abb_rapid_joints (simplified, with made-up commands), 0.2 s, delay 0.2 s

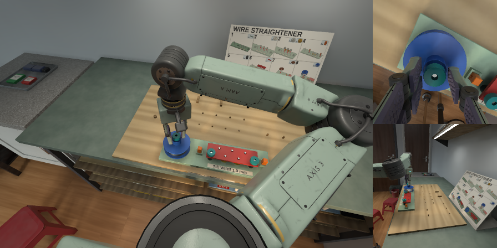R joints 47 97 -73 134 -73 97 -119, 534 116 872, 0 0 -100, 46 -89 0, 33. Torso joints 591. Base. Camera 231 16 1315, 62 13 -77, 21 -98 0
MoveAbsJ [47.5,96.9,-73.2,133.9,-73.1,97.0,-118.7], v10, fine, tool0;
g_MoveTo 32.9;
Set_torso [591.3];
Set_base [0.0,0.0,0.0];

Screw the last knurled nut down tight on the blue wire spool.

MoveAbsJ [48.7,101.4,-75.0,133.9,-71.4,92.6,-100.6], v100, fine, tool0;
g_MoveTo 24.0;
